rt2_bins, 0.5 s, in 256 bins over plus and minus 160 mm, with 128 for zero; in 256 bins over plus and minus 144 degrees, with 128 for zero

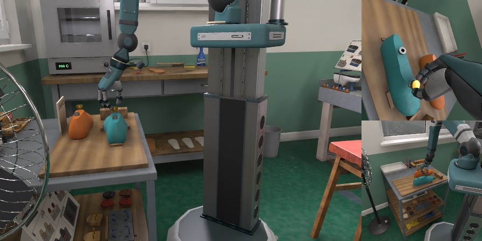R 368 -297 127, -30 -13 -94, 92 -31 -25, 22, tips 15 28 124, 24 64 126, 6 65 125. Base. Camera 1130 513 369, -80 -53 -28, -55 84 -1

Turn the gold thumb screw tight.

0 132 130 125 142 143 149 255 129 140 124 127 121 125 128 122 125 128 128 128
